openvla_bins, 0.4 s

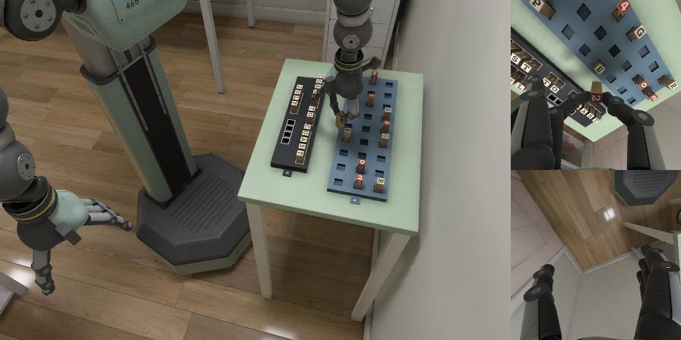R -285 134 634, 7 58 81, 59 -68 44, 126, tips 0 -75 145, 23 74 147, 0 74 147, -23 74 147. L 212 -140 945, 8 59 81, 45 70 -55, 13, tips 0 16 144, 23 -85 143, 0 -14 146, -23 -86 142. Base. Camera 803, -7 -59 -81

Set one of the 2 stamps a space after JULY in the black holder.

128 128 128 128 128 128 255 128 128 128 128 128 128 128 128 128 128 128 128 76 106 152 121 74 52 0 128 128 128 128 128 128 128 128 128 128 128 128 128 128 128
